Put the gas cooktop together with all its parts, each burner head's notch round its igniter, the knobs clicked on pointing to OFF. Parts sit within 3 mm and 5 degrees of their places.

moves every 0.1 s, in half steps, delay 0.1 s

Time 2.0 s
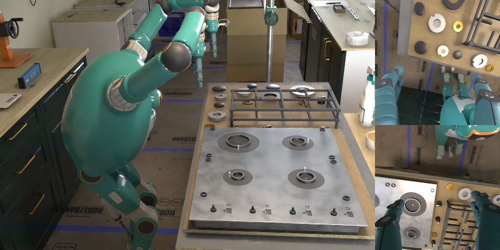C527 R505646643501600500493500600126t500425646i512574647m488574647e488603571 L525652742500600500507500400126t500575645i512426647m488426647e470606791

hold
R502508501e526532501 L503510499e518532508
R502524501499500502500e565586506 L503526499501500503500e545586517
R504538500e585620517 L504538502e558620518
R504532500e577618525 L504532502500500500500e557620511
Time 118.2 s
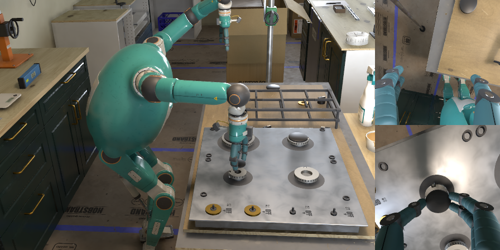C527 R534685549501600500537499593042t500470645i512529646m488529646e468634585 L543659785500600500506500400126t500575645i512426647m488426647e501633838

hold
hold
R498514499
R497528496
R499530497
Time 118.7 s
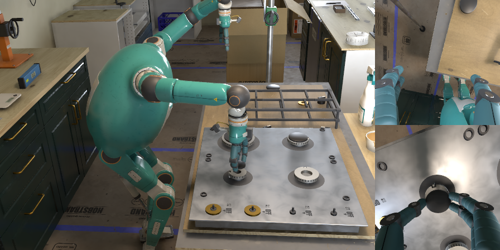C527 R533688549501600500537500593042t500470645i512529646m488529646e468634585 L543659785500600500506500400126t500575645i512426647m488426647e502633838

R500522500
R500512500
hold
hold
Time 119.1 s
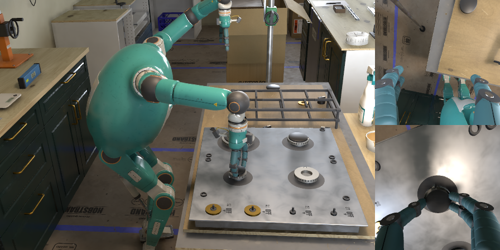C527 R534691549501600500537499593042t500470645i512529646m488529646e467634585 L543659785500600500506500400126t500575645i512426647m488426647e501633838

hold
R500500500t500508498i500494499m500493499
Rt500499500i500499500m500499500
R500498500t500499500i500501500m500502500
R500494500t500498500i500503500m500503500
R502482501t500497500i500504500m500504500
R502470501498496499500t500495500i500505500m500505500
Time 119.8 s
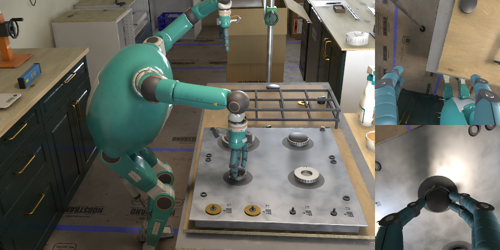C527 R533690549501600500537499593047t500468645i512531646m488532646e468634585 L543659785500600500506500400126t500575645i512426647m488426647e502633838

R512470499498476499500i500504500
R521476497500454500500t500497500i500503500
R529484496499440502500
R531488495499434502500m500501500
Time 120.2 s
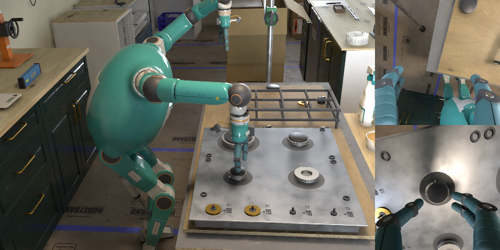C527 R537684548501600500514500599055t500463645i512536646m488536646e472635585 L543659785500600500506500400126t500575645i512426647m488426647e501633838

R531490495500432500500
R530490496500432500500
R530490496500432500500
R527492495500438500500
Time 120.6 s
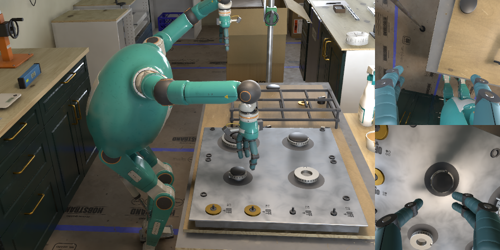C527 R543682547501600500464500593056t500463645i512536646m488536646e481639586 L543659785500600500506500400126t500575645i512426647m488426647e501633838

R521496497498454499500
R514496498498468499500
R505498498499484502500
hold
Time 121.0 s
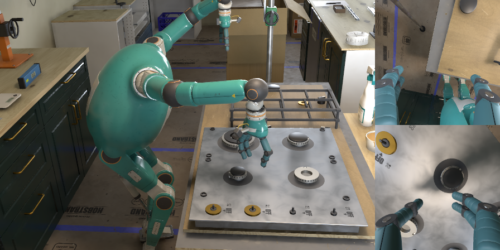C527 R547681547501600500437501577056t500463645i512536646m488536646e486640587 L543659785500600500506500400126t500575645i512426647m488426647e502633838

R502500501500500500500
hold
hold
hold
B500499503
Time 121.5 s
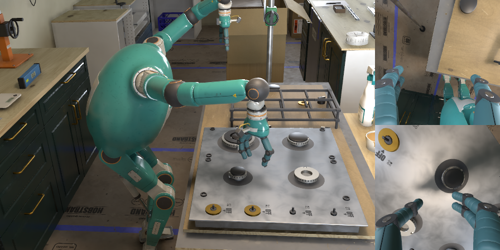C527 R547681547501600500436501577056t500463645i512536646m488536646e486640587 L543659785500600500506500400126t500575645i512426647m488426647e501633838

B499498512
B498495524
B497492536
B496489547
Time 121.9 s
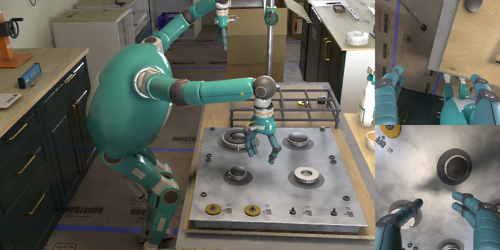C527 R558681553501600500431501573056t500463645i512536646m488536646e494640589 L537659790500600500513500401126t500575645i512426647m488426647e493633840

B495487557
B494486565
B494485571
B494484574
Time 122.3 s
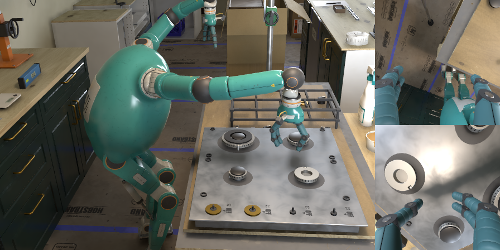C527 R585681573501600500419501558056t500463645i512536646m488536646e516640596 L520659802500600500531500405126t500575645i512426647m488426647e467633843

B494483576
B494483575
B495483573
B495485568
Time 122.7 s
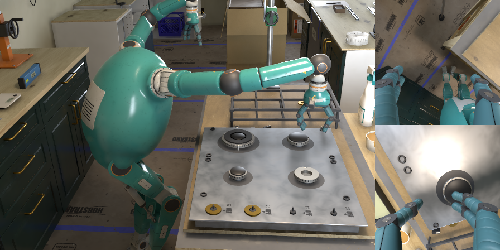C527 R613681603501600500408500539056t500463645i512536646m488536646e540640610 L497659812500600500552500415126t500575645i512426647m488426647e436633839

B495486562
B496488553
B497491543
B497494531
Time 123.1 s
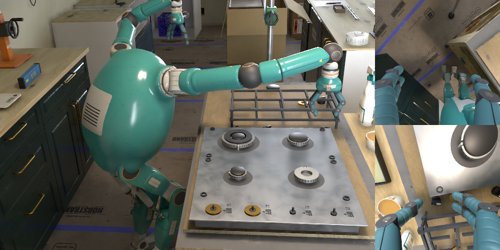C527 R628681629501600500403500523056t500463645i512536646m488536646e555640624 L480659815500600500565500424126t500575645i512426647m488426647e415633832

B498496519
hold
hold
hold
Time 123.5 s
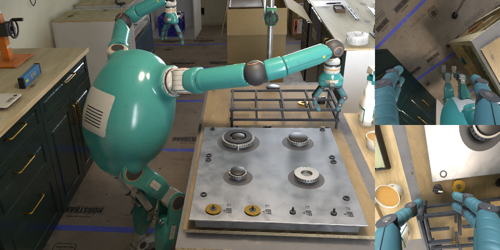C527 R631681634501600500402501519056t500463645i512536646m488536646e558640627 L476659816500600500568500427126t500575645i512426647m488426647e411633830

hold
hold
hold
R501522503t500505500i500495500m500495500
R500546504
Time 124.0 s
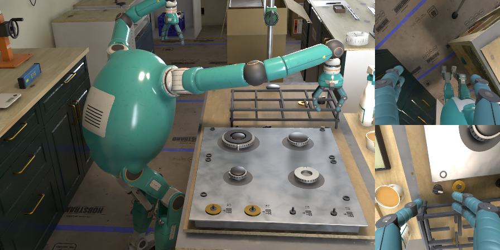C527 R631681634501600501402501519056t500463645i512536646m488536646e558640627 L476659816500600500568500427126t500575645i512426647m488426647e411633830

R501566507t500501500i500499500m500499500
R502574510t500505499i500496500m500496500
R500576509502498501500t500501500i500500501m500499500
R500572504t500506499i500495499m500495499
